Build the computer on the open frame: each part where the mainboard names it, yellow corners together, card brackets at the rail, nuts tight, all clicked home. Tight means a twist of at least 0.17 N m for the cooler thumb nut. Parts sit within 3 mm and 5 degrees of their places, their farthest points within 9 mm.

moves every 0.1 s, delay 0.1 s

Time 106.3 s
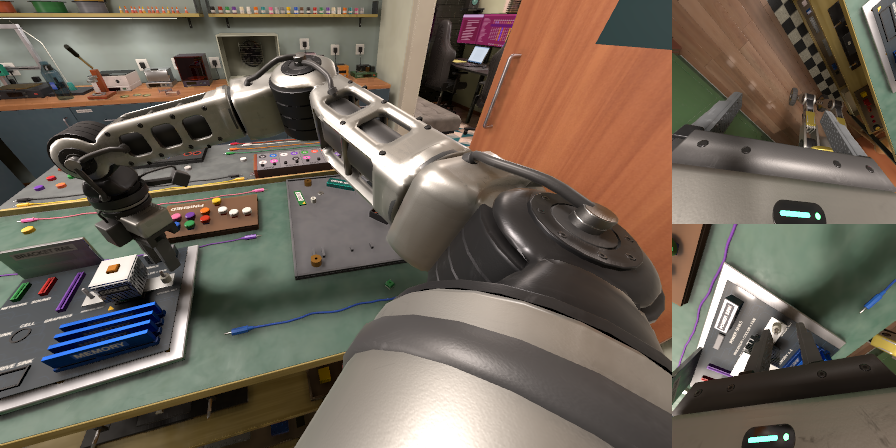C540 R422587327500600500591500458035e490520338 L375533198500600500557500582110e408510143 E445540

R550501512500495499500
R553504513500495499500
R553507513500494500500
R553510513499494500500
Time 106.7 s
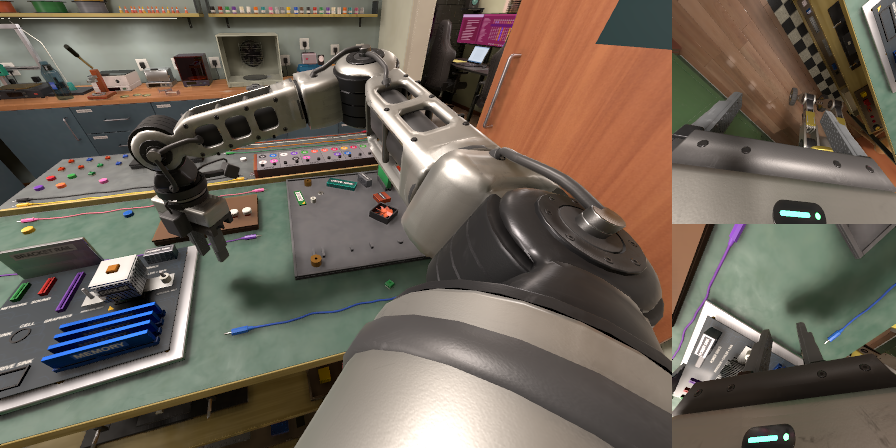C540 R443588332500600500594500465035e509519347 L375533198500600500557500582110e408510143 E445540

R553511514499494499500
R553511514500494499500e554508502
R554512513500494499500e553507497
R552512512500495500500
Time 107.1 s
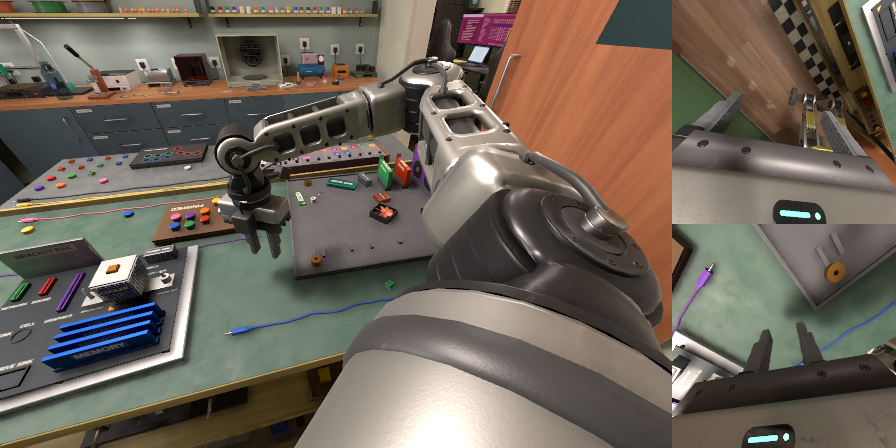C540 R466593338500600500597500474035e533523350 L375533198500600500557500582110e408510143 E445540

R546513511500495500500
R538513510500496499500
R527512507500497499500
R516509504
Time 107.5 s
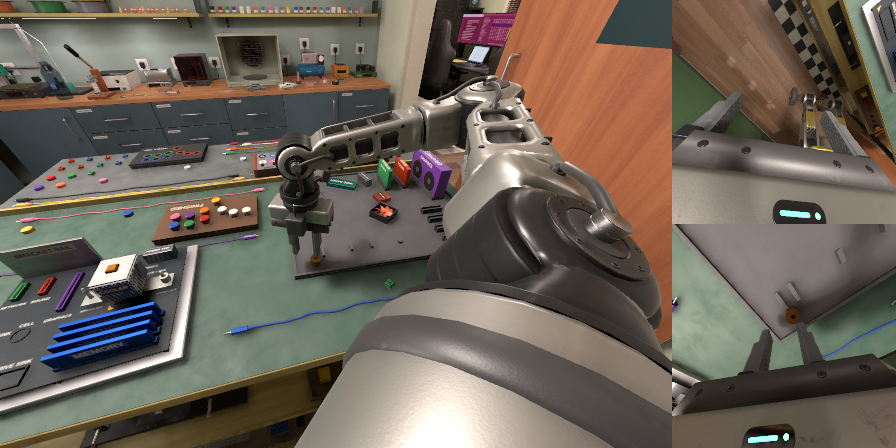C540 R484598343500600500598500480035e553528347 L375532198500600500557500582110e408510143 E445540

R507505502
hold
hold
R500509500
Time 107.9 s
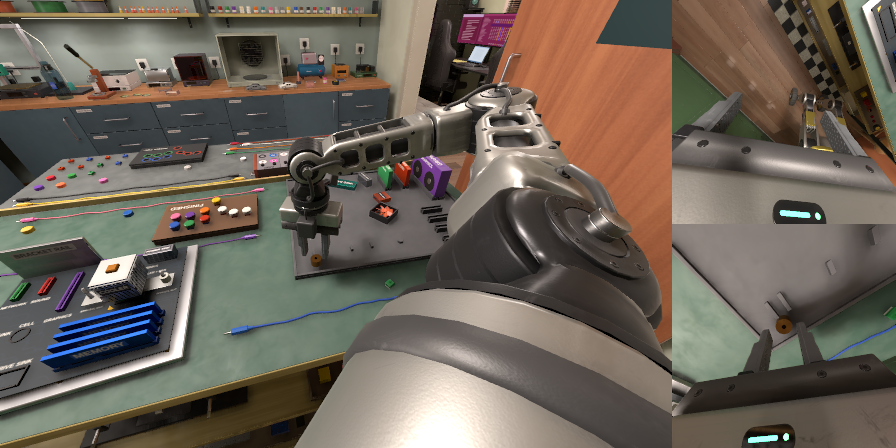C540 R487599343500600500598500481035e558530345 L375532198500600500557500582110e408510143 E445540

R501516501
R500515501
R500510501
R500505500
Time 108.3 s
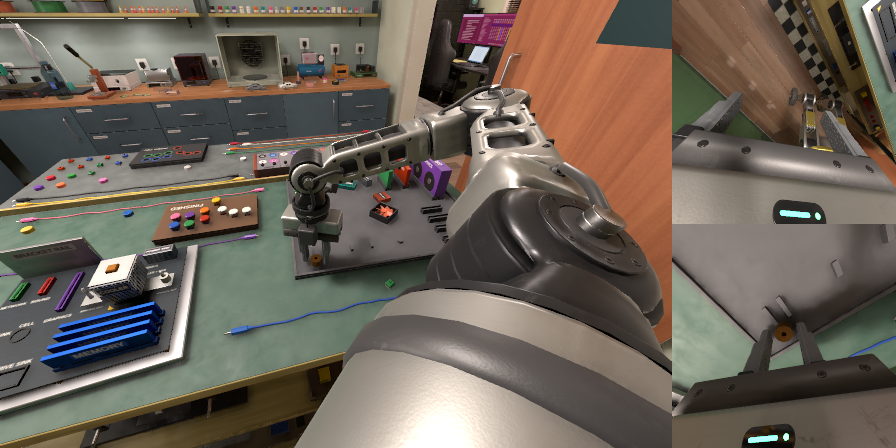C540 R487605344501600500598499481035e557530345 L375532198500600500557500582110e408510143 E445540

hold
hold
hold
R500500500500499500465
hold
